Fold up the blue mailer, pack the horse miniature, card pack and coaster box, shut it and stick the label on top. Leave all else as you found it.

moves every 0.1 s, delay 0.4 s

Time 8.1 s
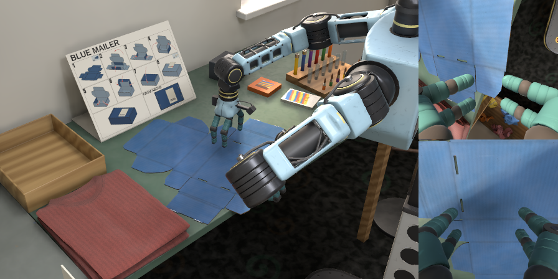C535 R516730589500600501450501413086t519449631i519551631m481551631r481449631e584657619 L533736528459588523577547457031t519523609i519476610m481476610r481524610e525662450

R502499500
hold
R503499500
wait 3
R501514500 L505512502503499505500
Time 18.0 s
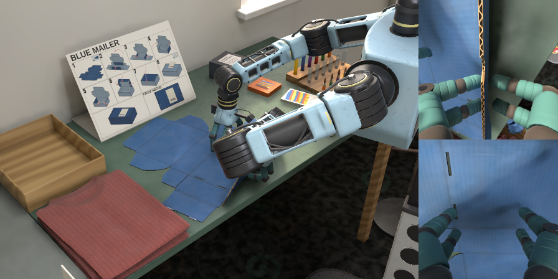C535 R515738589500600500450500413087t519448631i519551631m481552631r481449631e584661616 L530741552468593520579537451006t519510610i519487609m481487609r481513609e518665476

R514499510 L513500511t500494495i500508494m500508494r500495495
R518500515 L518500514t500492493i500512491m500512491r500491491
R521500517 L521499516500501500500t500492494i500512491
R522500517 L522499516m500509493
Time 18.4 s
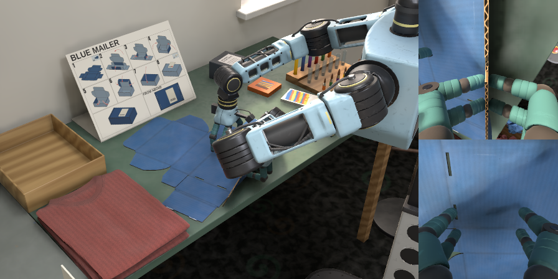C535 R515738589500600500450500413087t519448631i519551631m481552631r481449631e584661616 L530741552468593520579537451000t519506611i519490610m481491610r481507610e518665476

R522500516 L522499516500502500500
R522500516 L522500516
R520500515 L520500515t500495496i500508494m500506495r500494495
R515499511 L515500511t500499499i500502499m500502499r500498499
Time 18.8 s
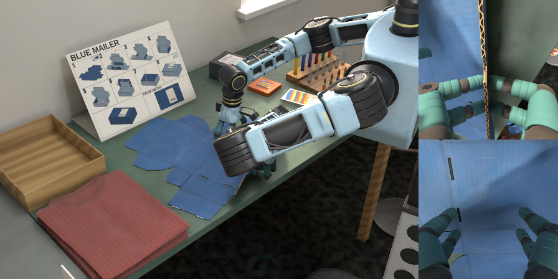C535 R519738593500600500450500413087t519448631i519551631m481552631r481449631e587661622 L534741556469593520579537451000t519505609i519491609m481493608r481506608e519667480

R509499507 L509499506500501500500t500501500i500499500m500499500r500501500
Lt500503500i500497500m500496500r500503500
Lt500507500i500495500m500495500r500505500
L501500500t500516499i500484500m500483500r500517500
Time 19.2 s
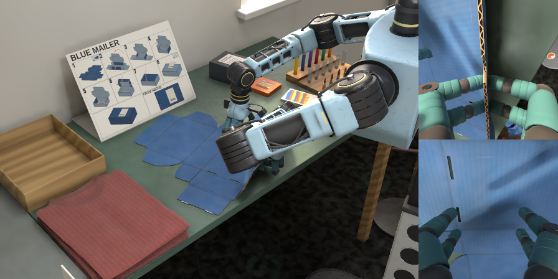C535 R526738597499600500450499413087t519448631i519551631m481552631r481449631e593661629 L540741561469593520578537449000t519504609i519491609m481493608r481506608e520670486

Lt500515500i500486499m500488500
Lt500510500i500493499m500491500r500510500
Lr500503500
Li500501500
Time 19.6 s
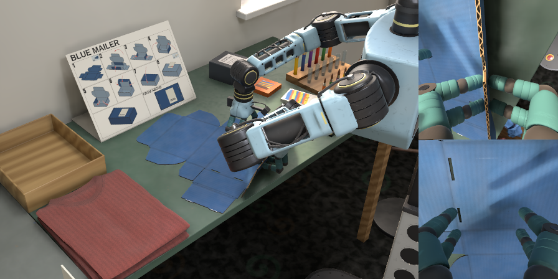C535 R528738599500600500450499413087t519448631i519551631m481552631r481449631e594661630 L542741563469593520578537449004t519508609i519488609m481489608r481510608e521671488

L502497499t500503501i500499501m500498501r500502501
L505486496i500498501m500498501e496493500
L509474494
L513464492
L513463491
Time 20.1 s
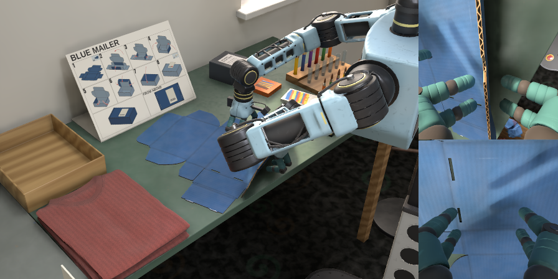C535 R528738599500600500450500413087t519448631i519551631m481552631r481449631e594661630 L542741563469593520578537449030t519523609i519477609m481477609r481523609e521671488

L510472493
hold
hold
hold
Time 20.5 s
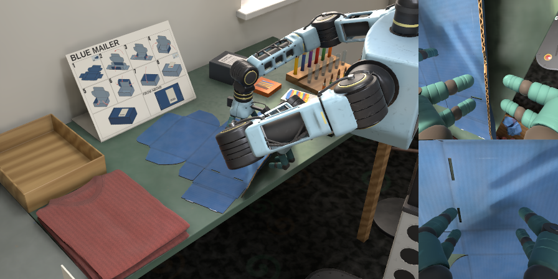C535 R528738599500600500450500413087t519448631i519551631m481552631r481449631e594661630 L544735562469593521578537449034t519525610i519475610m481476609r481525609e519669488

hold
hold
hold
L502499499
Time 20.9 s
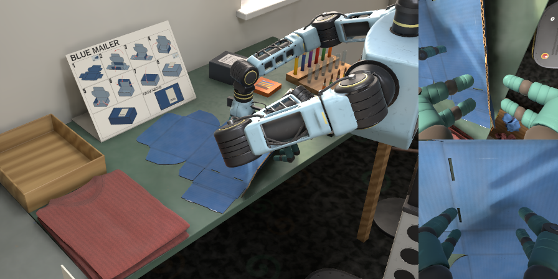C535 R528738599500600500450500413087t519448631i519551631m481552631r481449631e594661630 L546728560469593521578537449034t519525610i519475610m481476609r481525610e519667488

R500500499 L503499498
hold
hold
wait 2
R498508499 L500498493503511501500
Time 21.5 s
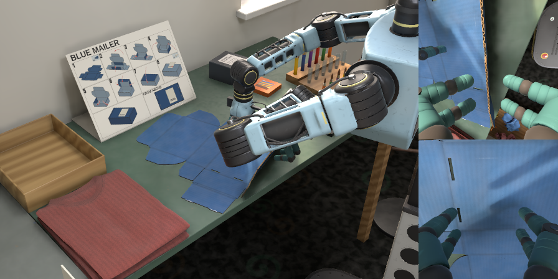C535 R527738599500600500450500413087t519448631i519551631m481552631r481449631e594661630 L546728560469593520578537449034t519525610i519475610m481476609r481525610e519667488

R495517499e493505490 L499497487506521502500e493485467
R495521499501499501500 L498497481509530502500e492478452
R496520499 L498497479510534502500
R499518499 L498496479511535502500
R501516500 L499496479511536502500
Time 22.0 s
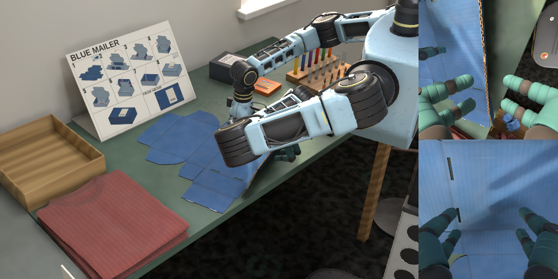C535 R527739599500600499450500413087t519448631i519551631m481552631r481449631e594662630 L547728559469593521577537448034t519525610i519475610m481476609r481525610e518667487

R502513500 L499496479511536502500
L498497480510536502500
L496497481510536502500
Rm500500499 L496497481510536502500
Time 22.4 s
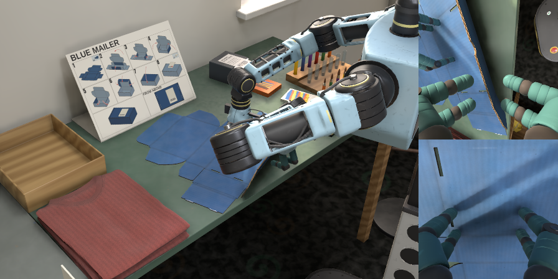C535 R525745599499600500451500413087t519448631i519551631m481551631r481449631e592664627 L546727553479589541552546428034t519525610i519475610m481476609r481525610e517658467

Rt500502501 L495496481511536502500
Ri500502501m500501500 L495496481511536502500e515474469
R502512501t500503501i500502501m500501500r500501501 L495496483511535501500e512478477
L494496484511534502500e509483486
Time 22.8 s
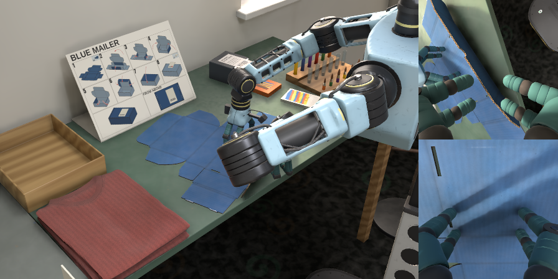C535 R525745599499600500451499413087t519447631i519551631m481551631r481448631e592664626 L546726548493584554525554419034t519525610i519475610m481476609r481525610e520653454

Ri500503501 L493501486511532502500e507493491
Rt500504501 L493508488510529502500e505504495
L495526492508522501500e500517503
L496541496
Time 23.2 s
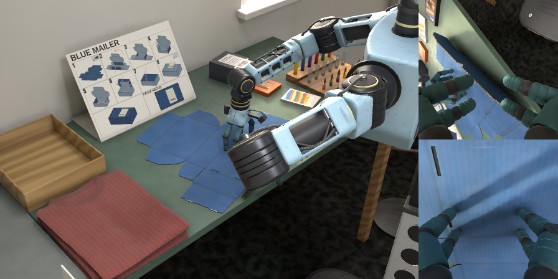C535 R525745599500600500451500413087t519447631i519550631m481551631r481448631e592664626 L546725541514578561492562422034t519525610i519475610m481476609r481525610e525645443

L488537499
Rt499504501r500501500 L476521501501503500500
Ri500503500 L466504505500509501500
L461494511499517501500
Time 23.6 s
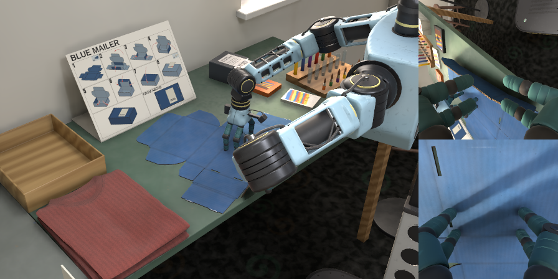C535 R525745599499600500451500413087t519447631i519551631m481551631r481448631e592664626 L545727537532572561468569435034t519525610i519475610m481476609r481525610e527644441

Rt499505501r500501501 L463492517499527500500
Ri500503501 L467493523500532500500
L475496528500536500500e476511559
Ri500504501 L484498531500537500500e478510566
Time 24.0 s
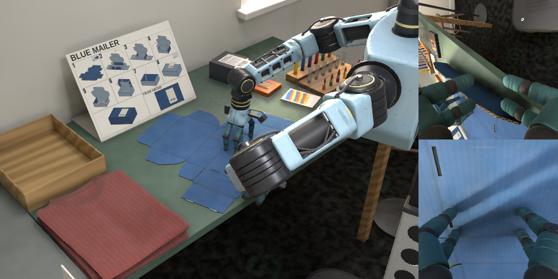C535 R525745599499600500451500413087t519448631i519551631m481552631r481448631e592664626 L539736537536571561464571439034t519525610i519475610m481476609r481525610e525649444

R502513500500500500500 L496499531500538500500e482509569
L507499528500538500500
L519499523500538500500
L529498517500538500500
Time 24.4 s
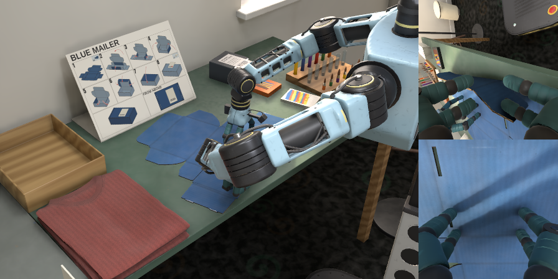C535 R525745599500600500451500413087t519448631i519551631m481552631r481449631e592664626 L529734542552571547447570452034t519525610i519475610m481476609r481525610e519652455

L536500510499534501500
Rt500505501 L539503505499529501500e501502533
L530504502500519501500r500499500e501501521
L517503500500510500500e500498512
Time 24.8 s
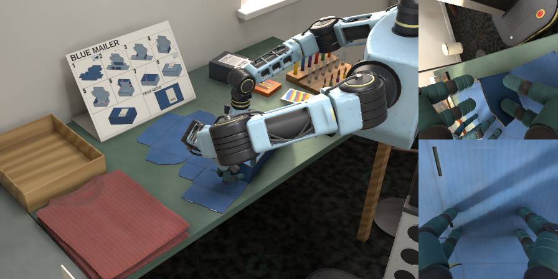C535 R526745599500600500451500413087t518448631i519551631m481552631r481449631e592664626 L530733549567570524433571477034t519525610i519475610m481476609r481525609e514655475

L495500500500496500500e499498497
Ri500503500 L475499499500484500500t500499500
L463499496500473500500
L460500490500465500500
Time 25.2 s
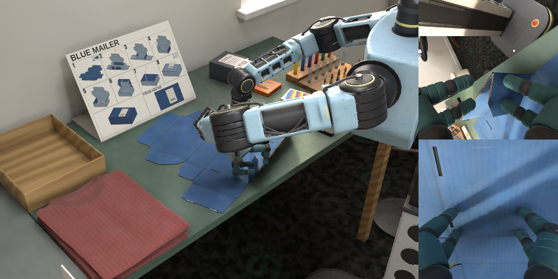C535 R526745599500600500451500413087t519448631i519552631m481552631r481449631e592664626 L542734552570571500429570500034t519525610i519475610m481476609r481525610e514656487

Rr500499500 L467498482500460500500
Ri500503500 L476493476500458500500r500501500e508487433
L486478476500463499500e511479433
L492465481500469500500e512473442
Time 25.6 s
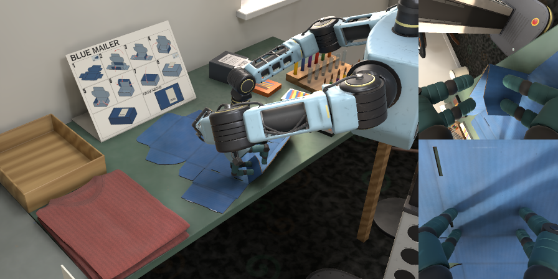C535 R526745599500600500451500413087t519449631i519552631m481552631r481449631e592664626 L537733552570571508429570492034t519525610i519475610m481476609r481524609e514656483

L484467493495475504500
L470479504489479509500
L454495515484480513500
L444506521481481516500
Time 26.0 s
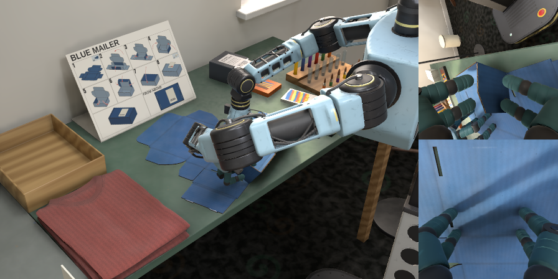C535 R526745599500600500451500413087t519448631i519552631m481552631r481449631e592664626 L528732546560571535438570464034t519525610i519475610m481476609r481525609e516653465

Rr500499501 L438512524480480517500e485485545
L436516525480481518500
L438523524484483515500
L442531522490488511500
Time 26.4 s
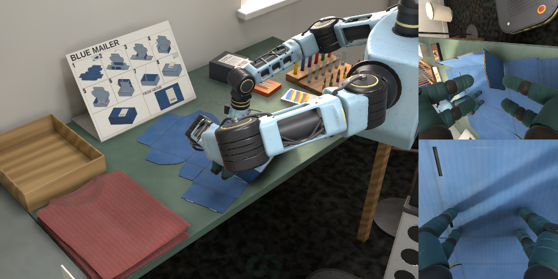C535 R526745599500600500451500413087t519448631i519552631m481552631r481449631e592664626 L521724545545578543445562444034t519525610i519475610m481475609r481525609e517645458

L448542519496492505500
L453548517501496502500
L467540512502498500500
L481527507
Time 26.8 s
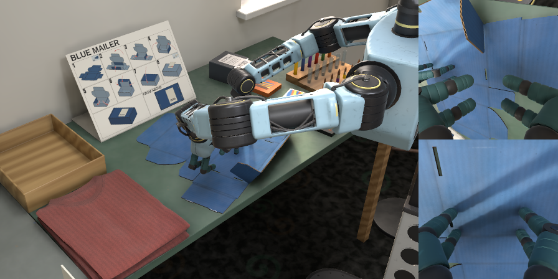C535 R525745599500600500451500413087t519448631i519551631m481552631r481449631e592664626 L502729552524592532450540423034t519525610i519475610m481475609r481525609e513642472

Rr500498500 L492513503
L497506501501500501500
hold
hold
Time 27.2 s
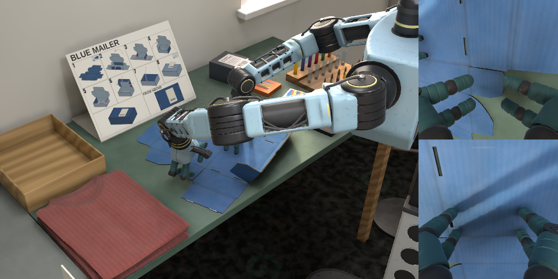C535 R526745599500600500451500413087t519448631i519552631m481552631r481449631e592664626 L487741557519593531454536419034t519525610i519475610m481475609r481525609e513652485

L500501501
hold
hold
hold
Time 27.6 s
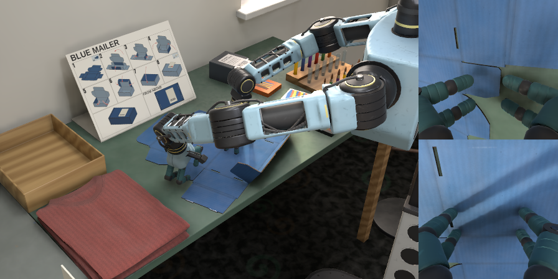C535 R526745599500600500451500413087t519448631i519552631m481552631r481449631e592664626 L485744558518593532454537419034t519525610i519475610m481475609r481525609e514655487

L499501501
hold
hold
L499501501
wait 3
Rr500497500 L501510503
Ri500504501 L501517505e504509513
L504517509
L506510513
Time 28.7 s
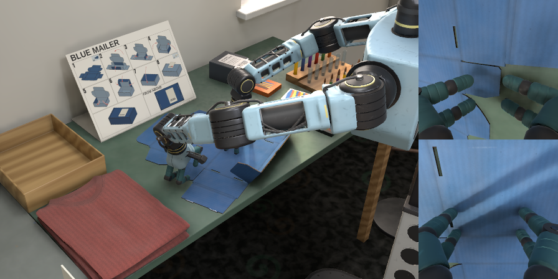C535 R526745599500600500451500413087t519448631i519552631m481552631r481449631e592664626 L485744558518593533454537419034t519525610i519475610m481475609r481525609e514655487

Rt500506500 L506498511
Ri500504500 L505489508t500501500
L505482508
L505477510500500500500
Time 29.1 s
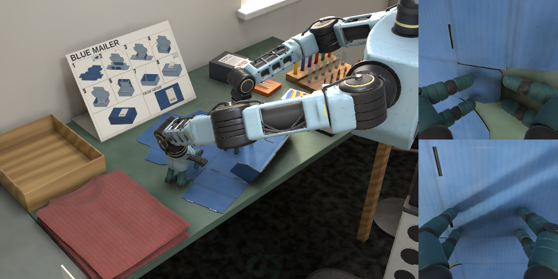C535 R526745599500600500451500413087t519448631i519551631m481552631r481449631e592664626 L485748559518593533454537419033t519524609i519475610m481475609r481525609e515657490

Rt500504501r500498500 L507476513498500501500r500499499
L509477517496500502500
Ri500506499r500499500 L511480520494500503500r500498499
Rt500504501 L513482523492500504500
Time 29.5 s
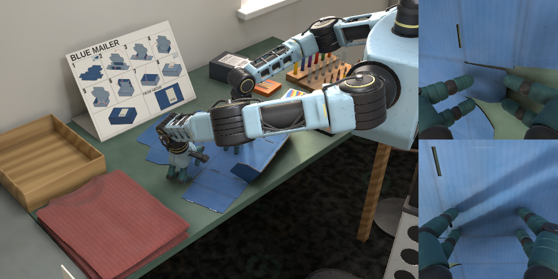C535 R525745599500600499451499413085t519450631i519550632m481552631r481448631e592664626 L486745561518593532454537419035t519526610i519475610m481475609r481526610e515656490

Rt500503501 L514486526491500504500e502483526
Ri500507500 L514489525491500505500e503484527
Ri500507500 L508488513493501504500e501485516
L499487498e498486501
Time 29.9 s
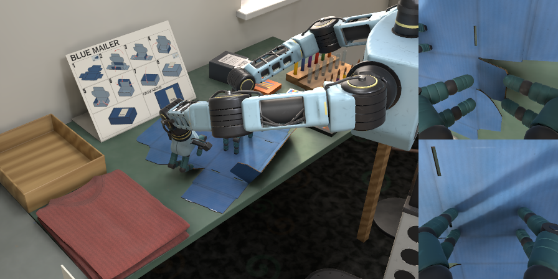C535 R525745599500600499451499413085t519449631i519550631m481552631r481447631e592664626 L487737564515595528454532417034t519525609i519475610m481475609r481525610e513650490

Rr500499500 L489495481
Rt500501502r500499500 L483507470499500500500r500500501
Rt500500502 L483524470r500501500
L487537477
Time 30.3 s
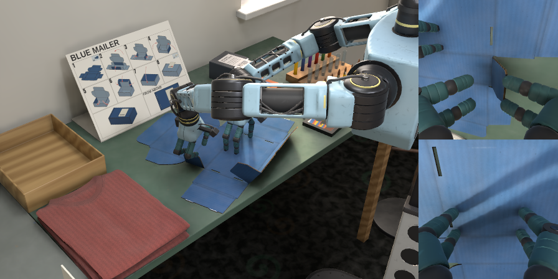C535 R525745599500600500451500413085t519451631i519551631m481552631r481448631e592664626 L491732569510598519452522415034t519524609i519475610m481475609r481524609e514645497

Rt500499501r500501500 L494544491
R502513501t500499500r500501500 L502544504500500500500
Ri500507499 L509528516504500498500
Rt500499500 L513509523509500496500e504511507
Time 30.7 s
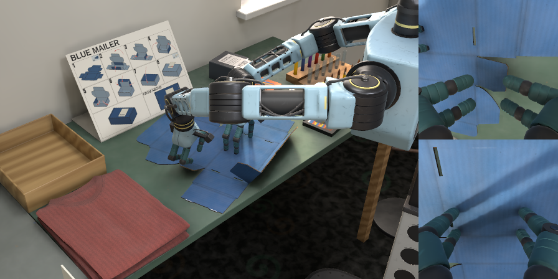C535 R525745599501600500451500413084t518450632i519551631m481552631r481448631e592664626 L486736561510598518452521415034t519525609i519475610m481475609r481525609e513646493

Rt500498500 L514489525512499494500
L514477525513500493500
L514473526513500493500
Rt500497500i500508499 L515475529513500493500
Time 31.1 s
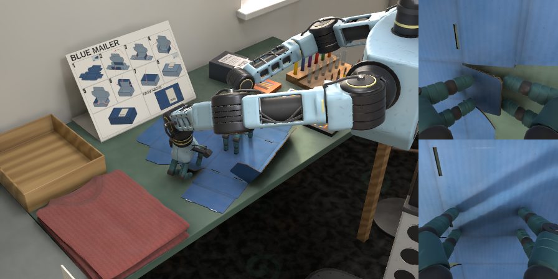C535 R525745599501600500451500413085t519450632i519551631m481552631r481448631e591664626 L487746562512597519452523415034t519525609i519475610m481475609r481525609e515653496

L518483533513500492500
L519492535513500492500
L520503535513500492500
L519512532513500493500
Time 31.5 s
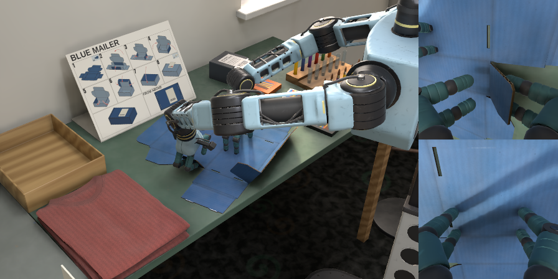C535 R525745599501600500451500413085t519450631i519551631m481552631r481448631e591664626 L491740570518593532454537419034t519525609i519475610m481475609r481525609e514652495

Rt500497499 L514513523510500495500
Rt500496500i500508500m500500501 L507507512
Rt500497500i500504500m500500501 L496492494497500502500r500500501e496488495
Ri500501500 L487476478490500505500e489469485
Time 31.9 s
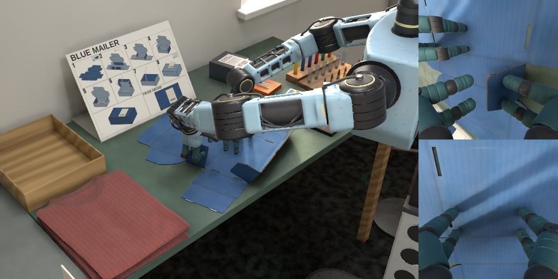C535 R525745599501600500451500413086t519449631i519552631m481552631r481448631e591664626 L497738581526585546458552426034t519525609i519475610m481475609r481525609e516657497

Ri500499500 L482467465487500507500e485457477
Ri500497500 L481465457486500507500
Ri500496500m500501501 L486474449487500507500
Ri500496500 L493486443487500506500
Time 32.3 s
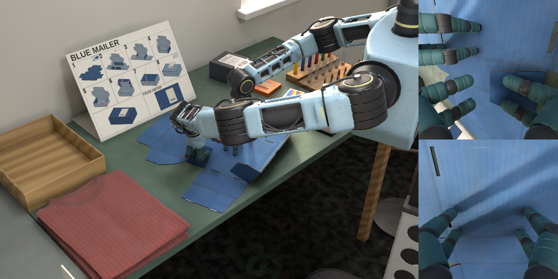C535 R525745598500600500451500413094t519448631i519558631m481551631r481448631e591664626 L499738583527583548459555428034t519525609i519475610m481475609r481525609e517660498

Ri500496500 L498496437488500506500
Ri500496500m500502501 L502502435488500506500e499478458
Rr500502500 L503505434488500506500e502478458
L504507435489500505500
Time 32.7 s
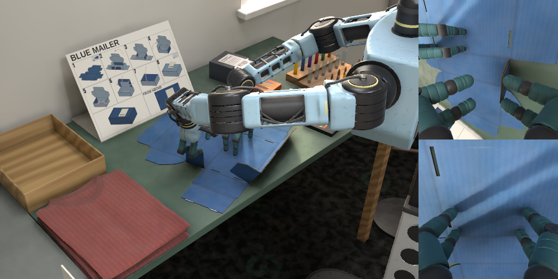C535 R525745598500600500451500413092t519448631i519556631m481551631r481448631e592664626 L493729570520591537455542421034t519525609i519475610m481475609r481525610e513647490

L506516439493500502500
L507526444499500499500e510512457
Rm500503501r500500501 L509538450506500495500e513525457
L509544456510500493500
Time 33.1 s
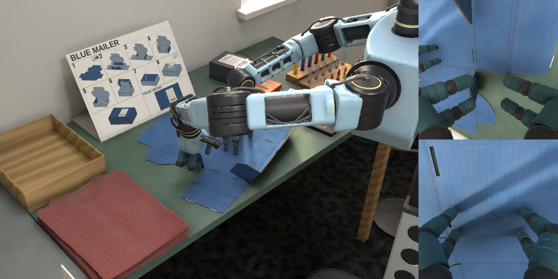C535 R525745598499600500451500413088t519448631i519552630m481551631r481448631e592664626 L494729550513596526453529417034t519525609i519475610m481475609r481525610e512640476

L507536469509500494500
L504522482
hold
Rm500504500r500499500 L500503499501500500500
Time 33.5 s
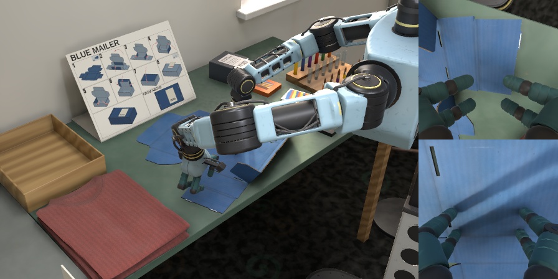C535 R525745598499600500451500413088t519448631i519552631m481551631r481449631e592664626 L496739532515595527453531417034t519525609i519475610m481475609r481525610e516644461

Rt500498501
hold
Rr500499499 L500502502
Rt500498500 L501509504
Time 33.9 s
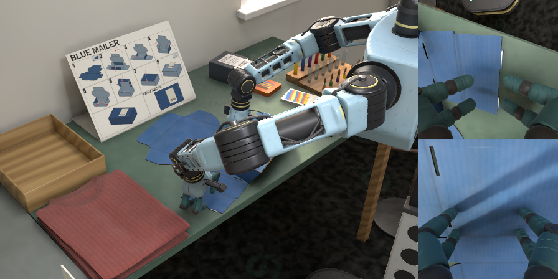C535 R525745598499600500451500413087t519448631i519552631m481551632r481449631e592664626 L497744527518593532454537419034t519525609i519475610m481475609r481525610e517647457

Ri500498501m500502500r500501500 L502516506
Rt500503500i500492501m500495500r500507501 L505516511500500499500
Rt500507500i500488501m500489500r500512501 L506509514
Rt500506501i500491501m500491501r500509501 L506498513
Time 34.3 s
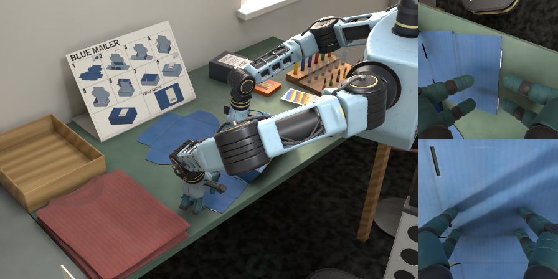C535 R525745598499600500451500413087t519448632i519552631m481551632r481448631e592664626 L497744527518593533454537419034t519525609i519475610m481475609r481525610e518647457

Rt500505501i500494501m500494501r500506501 L505489509
Rt500504501i500495501m500496501r500504501 L504483508
Rt500503501i500497501m500497501r500503501 L504479509
Ri500498501m500498501r500502501 L506477511499501501500r500499499e498487500
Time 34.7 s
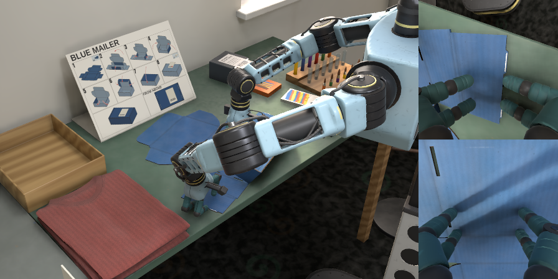C535 R525745598499600500451500413086t519448631i519551631m481550631r481450631e592664626 L498748530519593533454538419034t519525609i519475610m481475609r481524609e517649459

Rt500502500m500499500 L507478514497501502500t500498499i500502499m500502499r500497499e497485503
Rr500501500 L509480516495501503500t500496499i500505498m500505498r500494498e495485509
Ri500499500 L510482519494500503500
Rm500500501 L512485522493500504500
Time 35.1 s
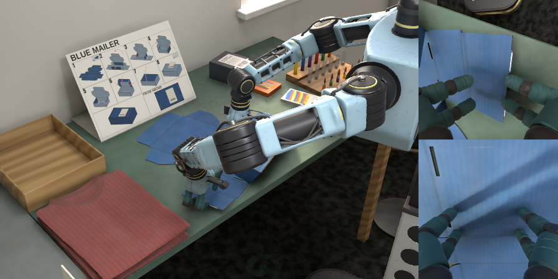C535 R525745598499600500451500413086t519448631i519550631m481550631r481450631e592664626 L499743531518593533455537419035t519526610i519475610m481475609r481526611e517648459

Ri500500501r500500501 L513487524492500504500t500497499r500495498
L514491525492501504500i500499500m500499500r500496499
Rt500501501 L512493522493501503500t500499500m500498501r500497499
L505491509i500498501m500497501r500499500
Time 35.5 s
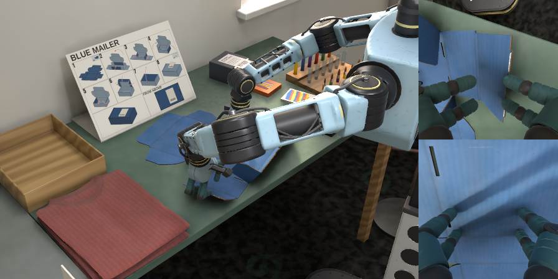C535 R525745598499600500451500413086t519448630i519550631m481550631r481449631e592664626 L501736533515595527453531417030t519525610i519479608m481479608r481526610e516643460

Rr500499500 L495489492498500501500t500501501i500498501r500500501
L486496477t500501501i500498501r500501501
L481507468t500502501i500497501m500497501r500502501
Ri500499500 L482524470r500502501
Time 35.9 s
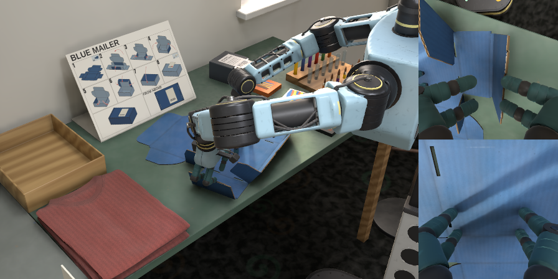C535 R525745599499600500451500413086t519449631i519551631m481551631r481450631e592664626 L504732540511598519451521415028t519523608i519479608m481479608r481523608e514639467

L486537477
L494545490
L502545504
L511534520
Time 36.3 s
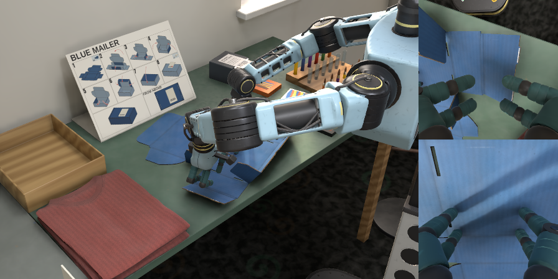C535 R525745599499600500451500413086t519449631i519551631m481551631r481450631e592664626 L501732533510598518451521415032t519524609i519476609m481476609r481524609e515639462

L518518532
L520499536
L520484534
L516473528
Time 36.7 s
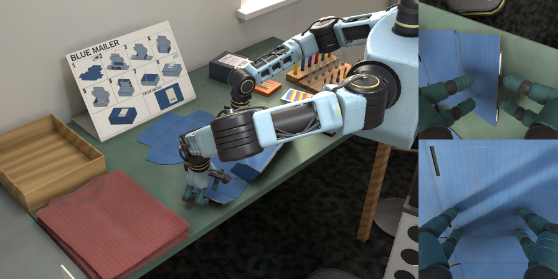C535 R525745598499600500451500413086t519448631i519551631m481550631r481450631e592664626 L499745530511598518452521415034t519525609i519475609m481475609r481525609e515644463

L513466524
L512464523
L513465525
L516469528e497486513
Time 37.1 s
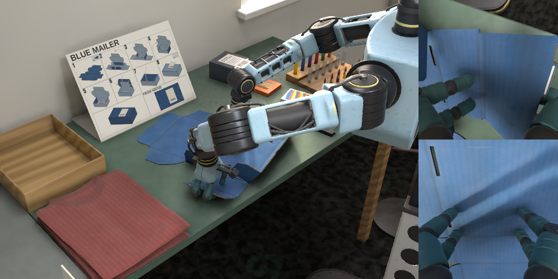C535 R525745598499600500451500413086t519448631i519551631m481550631r481450631e592664626 L504745540510598518452521415034t519525610i519475609m481475609r481525610e514647470

L517472532e497488518
L519478535e497490524
L520483537e497491529
Re501508498 L521489538e498496532
